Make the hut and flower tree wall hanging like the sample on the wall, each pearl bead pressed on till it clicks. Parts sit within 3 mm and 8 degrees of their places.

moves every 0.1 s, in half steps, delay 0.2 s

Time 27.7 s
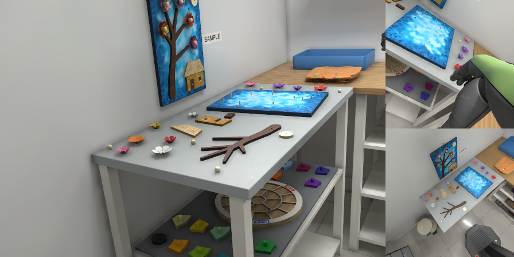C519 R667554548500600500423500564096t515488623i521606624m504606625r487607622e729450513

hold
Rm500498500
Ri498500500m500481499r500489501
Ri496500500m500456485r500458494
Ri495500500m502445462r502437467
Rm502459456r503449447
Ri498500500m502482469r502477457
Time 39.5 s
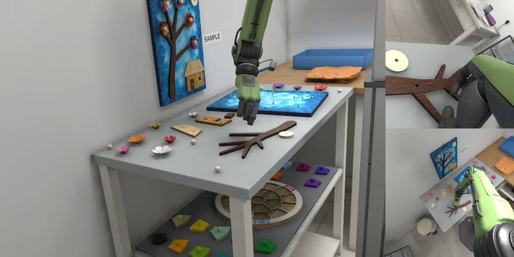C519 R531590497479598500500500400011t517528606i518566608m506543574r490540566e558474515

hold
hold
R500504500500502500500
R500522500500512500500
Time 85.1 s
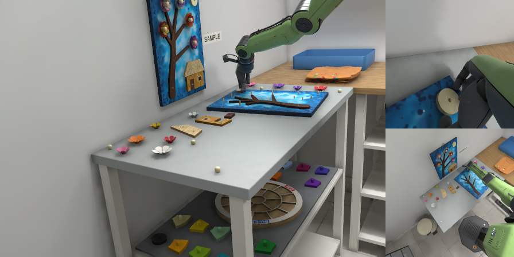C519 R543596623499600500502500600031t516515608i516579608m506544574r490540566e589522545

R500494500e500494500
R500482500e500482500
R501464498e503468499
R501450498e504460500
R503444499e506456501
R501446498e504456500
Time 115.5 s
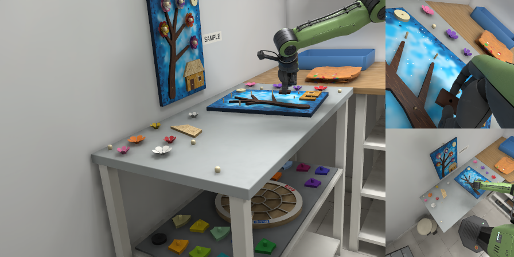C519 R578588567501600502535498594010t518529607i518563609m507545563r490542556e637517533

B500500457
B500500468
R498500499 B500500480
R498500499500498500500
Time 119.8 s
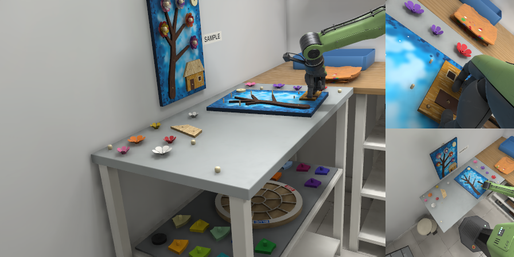C519 R600595571498600499549502587019t517523606i517572607m507543571r490541563e655521526

Ri499500501r500500501
R500498500i500499501
R500486500e500488500
R500470500i500499500e500470500
R500458500i500499500e498458499
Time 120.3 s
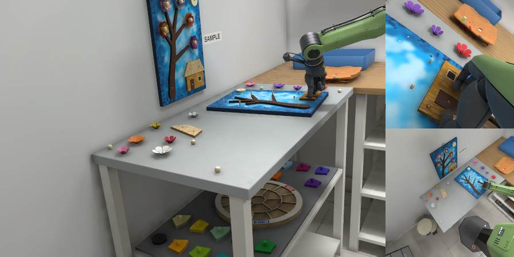C519 R600595571498600499549502587020t517523606i517573607m507544574r490540565e655521526

R500460500i500499500e498462499
R500472500e500474500
R500490500
hold
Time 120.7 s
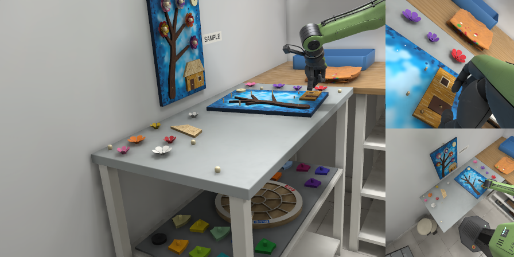C519 R600588571498600499549502587019t517523606i517571608m507544574r490540566e655513526

hold
hold
hold
B500500505
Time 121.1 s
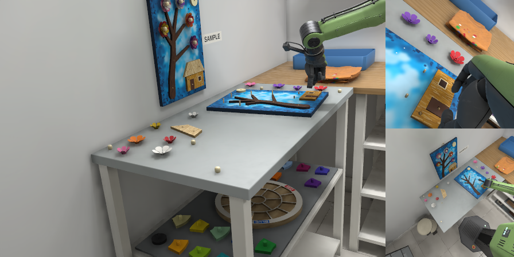C519 R600586571498600499549502587019t517523606i517571608m507544574r490540566e655512526

B500500515
B500500529
B500500542
R496498498 B500500554
B500500563
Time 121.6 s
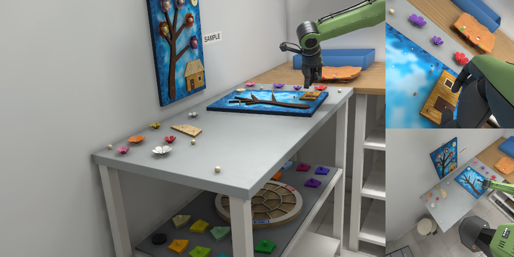C519 R595586570498600499546502589019t517523606i517571608m507544574r490540566e651512527

R498500499 B500500569
B500500574
R498500499 B500500577
B500500578
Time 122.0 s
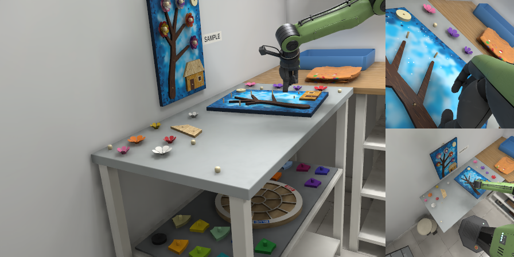C519 R571586563498600498529502596019t517523606i517571608m507544574r490540566e635512531

B500500576
B500500572
B500500565
B500500557
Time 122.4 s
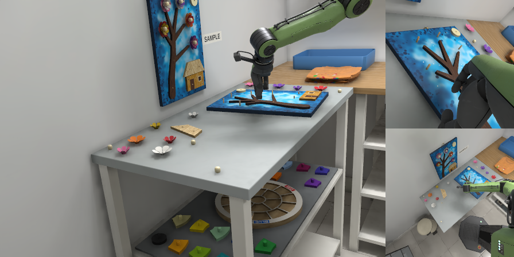C519 R548586550499600498509502600019t517523606i517571608m507544574r490540566e613512531

B500500546
R501500502 B500500535
B500500522
R503500501
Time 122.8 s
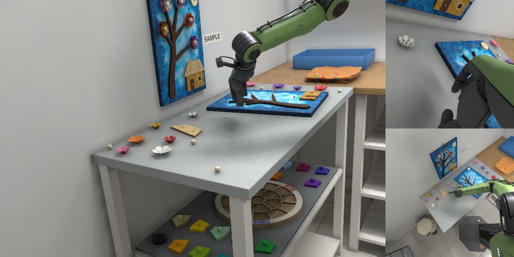C519 R527586533499600498489502599019t517523606i517571608m507544574r490540566e598512528

R503500501
hold
hold
hold
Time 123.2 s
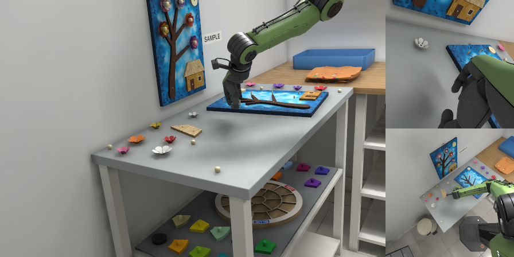C519 R523586530499600498485502599019t517523606i517571608m507544574r490540566e594512528

hold
R478498506501514502500t499492502i499508501
R457496514504530502500t498490504i498510503
R447494513504536502500
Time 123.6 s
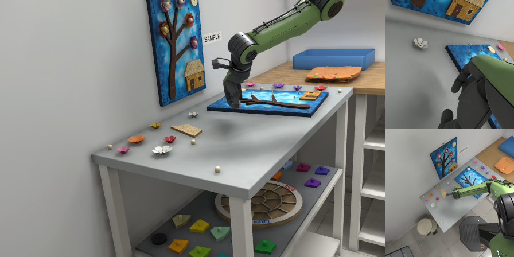C519 R524586530499600498485502599019t517523606i517571608m507544574r490540566e594512528

R448492510504536502500t499496501
R450488506502536503500
R453486502502536503500
R452482498501536502500
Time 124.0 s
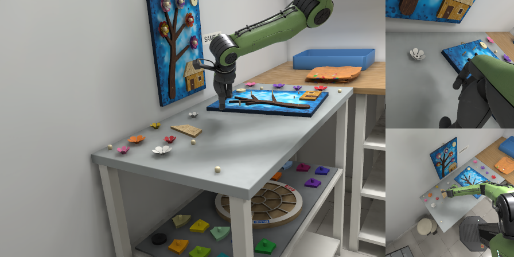C519 R515585532497600500506500600033t515514610i515580611m507544574r490540566e583516522

R452480494500536500500
R452476486500536500500
R454474481497534499500
R455468478497534499500
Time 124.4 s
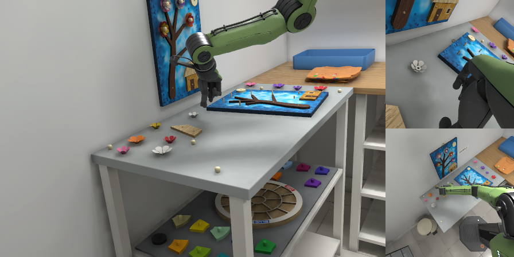C519 R503582532496600502535499594034t515513609i515581611m507544574r490540566e568517514

R456462473498536497500
R455456466495536496500
R458458464495532496500
R474472476498520497500
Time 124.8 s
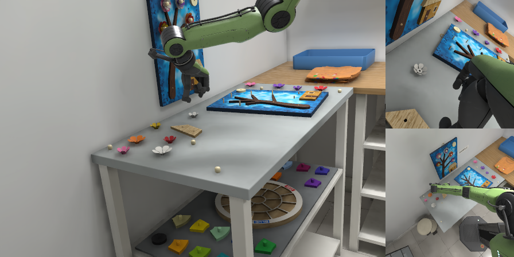C519 R493575527498600502558500581034t515513609i515581611m507544574r490540566e552514506

hold
hold
R501500502
hold
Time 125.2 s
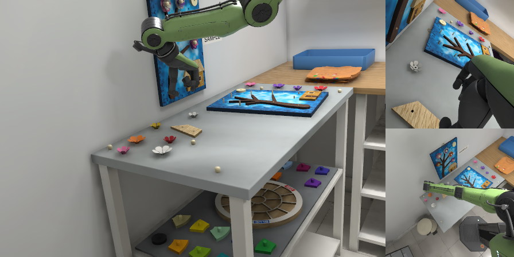C519 R487569522500600500570500571034t515513609i515581611m507544574r490540566e542509501

R499508498e500510500
R500524500500500500500e500526500
R500540500e500538500
R500552500e499544498
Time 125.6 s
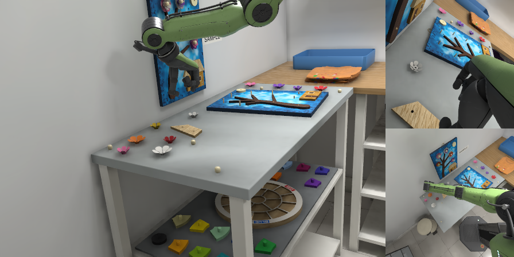C519 R487570522500600500570500571034t515513609i515581611m507544574r490540566e542510501

R500556500e501546497
R499550498e499544498
R499544498e500544500
R500542500e500544500
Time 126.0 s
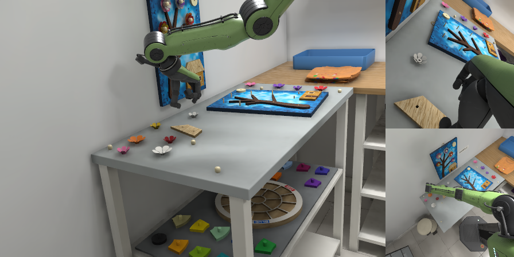C519 R488579522500600499570500571034t515513609i515581611m507544574r490540566e542519501

R500536500e501544502
R500522500e502534503
hold
hold
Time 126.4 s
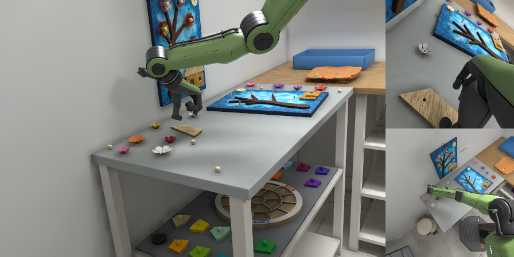C519 R488589522500600500570500571034t515513609i515581611m507544574r490540566e542528501

hold
hold
hold
R499506498502508499500
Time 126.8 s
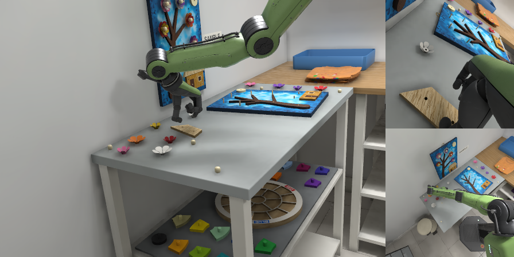C519 R488590522500600500570500571034t515513609i515581611m507544574r490540566e542530501

R501512497502516499500
R500520496502520499500
R501528497502518499500
R499530498500514500500
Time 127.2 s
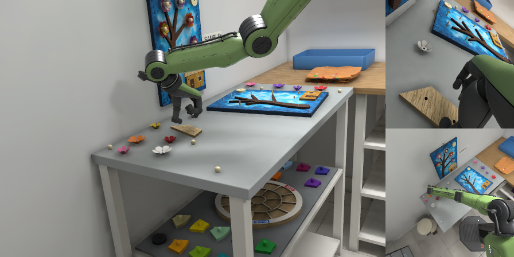C519 R488592522500600500574499567034t515513609i515581611m507544574r490540566e540529500

R500530500498508501500
R500524500498506501500
R500516500t501504497i501496496
R500512500t501505497i501495496
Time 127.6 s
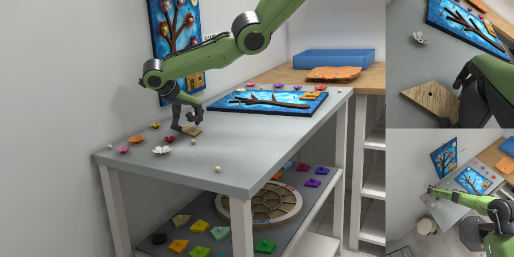C519 R488597522501600501581499559034t515513609i515581611m507544574r490540566e536526497

R500510500t501505497
R499506498501502502500t500499500i500501500
Rt500504500i501495499m500500499r500500499
R500502500500500500500t500509499i501489498m500500497r500500497
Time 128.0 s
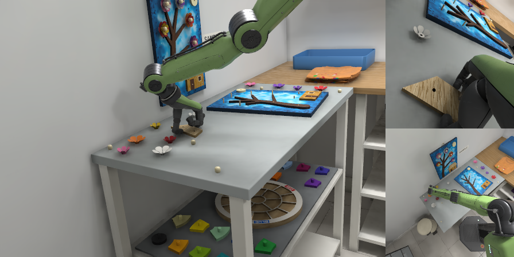C519 R488601522500600500582500558028t516517607i516577607m507544574r490540566e534525496

Rt501514497i502486496
Rm500500497r500500497
R502502499t501516496i502486496m500500497r500500497
Rm500500497
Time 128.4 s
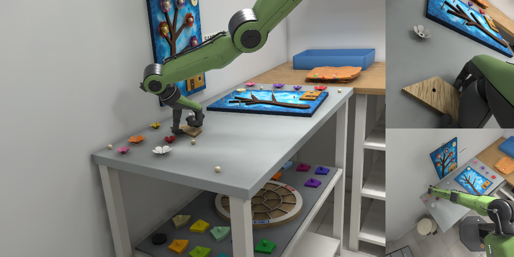C519 R487601522500600500582500557027t516518607i516576607m507544571r490540563e534525495

R503494501t501515496i502485495m500500497r500500497e500494500
R503482501m500500497r500501497e500480500
R502466499e500466500
R502452499m500500497r500501498e503460501
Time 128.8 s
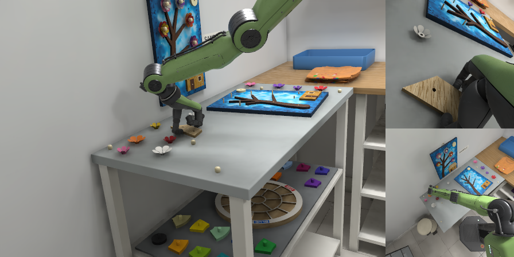C519 R487600522500600500582500557026t516518607i516576608m507544568r490540560e534525495

R502442499e505458504
R500444500e502456503
R500450500m500501498r500501499e501454502
R503454501e500454500
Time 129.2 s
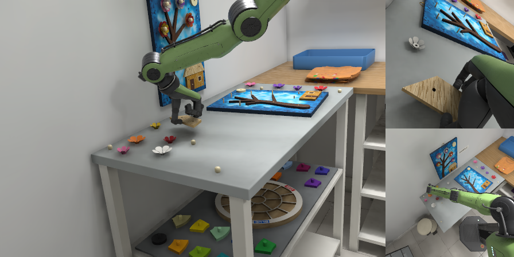C519 R488591522500600500582500557027t516518607i516576608m507544564r490541557e534517496

R502454499e500454500
R502454499e500454500
R500454500e500454500
R500458500e497454499
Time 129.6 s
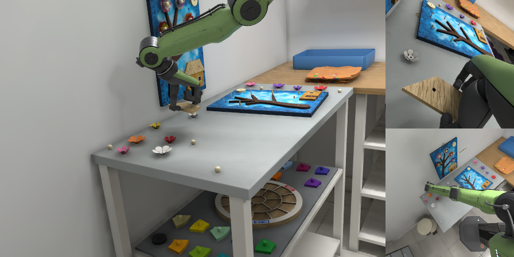C519 R488580522500600500582500557027t516518607i516576608m507545563r490542556e534507496

R500466500e495452496
R502480499e496470498
hold
hold
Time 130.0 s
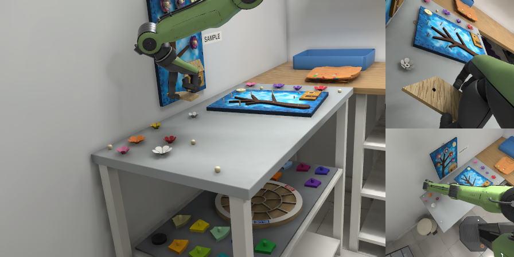C519 R487572522500600500582500557027t516518607i516576608m507545563r490542556e534496495

hold
hold
hold
R512508540505492504500
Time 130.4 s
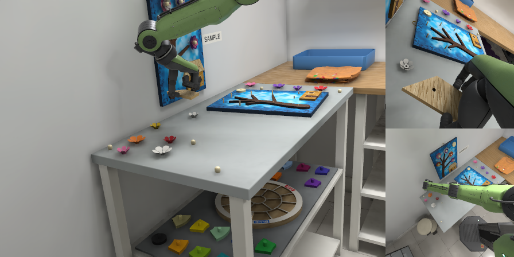C519 R488571522500600500582500557027t516518607i516576608m507545562r490542556e534495495

R526518580511484507500
R536522600515476510500
R535518598515472510500
R536514592514470508500
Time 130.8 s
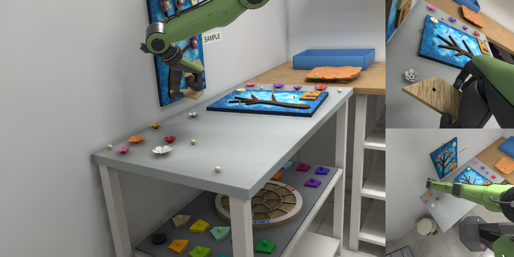C519 R490573530497600504579500562027t516518607i516576608m507545562r490542556e539498500

R533510583513468506500
R528506572512466505500
R526502564511464503500
R525502555508464502500
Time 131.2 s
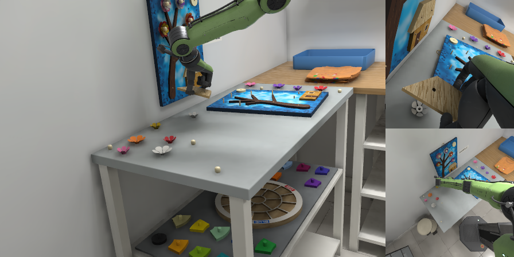C519 R498577552489599513561497579027t516518607i516576608m507545562r490542556e554502512

R523502547507464500500
R520502537506464499500
R517500532505464497500
R516502528505464497500
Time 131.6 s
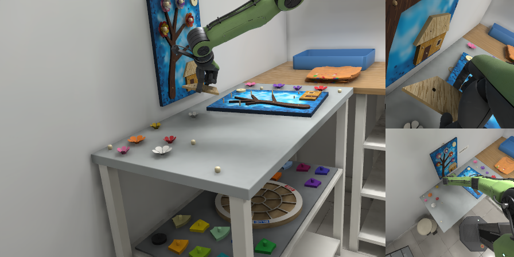C519 R502577562485598515541492591027t516518607i516576608m507545562r490542556e566502522

R516502523504464495500
R518504519504464495500
R515506514501464495500
R516506511501464495500
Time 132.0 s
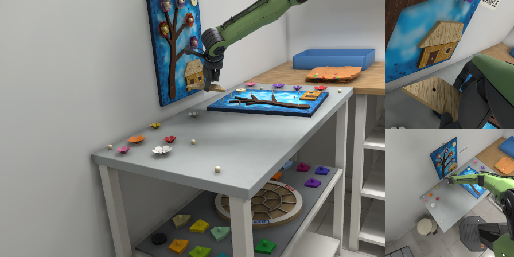C519 R506578569484598514512488599027t516518607i516576607m507545562r490542556e575499530

R517506509501464495500
R519508505500464493500
R519508505500464493500
R521510504500464493500
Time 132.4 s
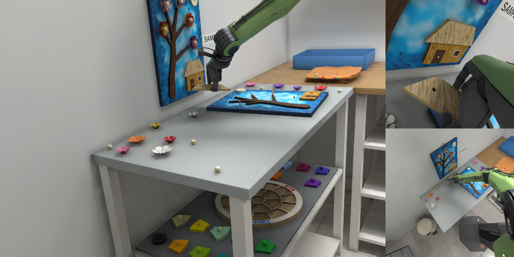C519 R510579571485598511484487598027t516518607i516576607m507545562r490542556e583495535

R520510502500464493500
R521510499499466491500
R523512500499466491500
R525512499498464492500
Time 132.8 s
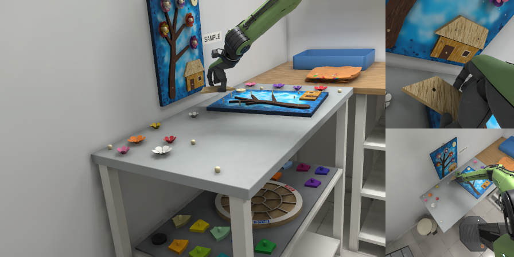C519 R514581572488599507461488592027t516518607i516576608m507545562r490542556e588491539

R528510500499464494500
R529510502499464494500
R531510501499464494500
R532510500499464494500
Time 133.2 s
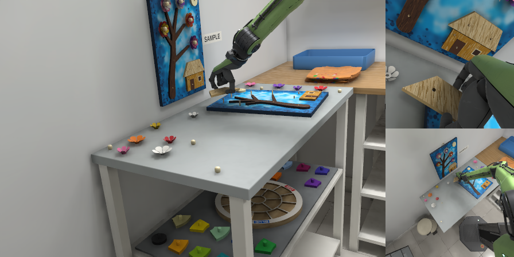C519 R520584572493600504436492576027t516518607i516576607m507545562r490542556e592487542

R532508500499464494500
R536506502499464494500
R537504504500464496500
R538504505500464496500
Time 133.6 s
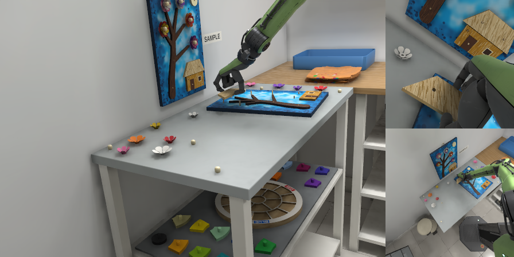C519 R526586572496600502419496559027t516518607i516576608m507545562r490542556e595484545

R540502504498464497500
R543500505499464498500
R541498506499466498500
R528498504500478500500
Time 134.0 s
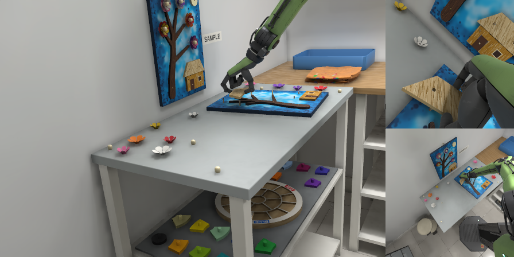C519 R534586573499600500406499535027t516518607i516576607m507545562r490542556e598481546

hold
hold
hold
hold
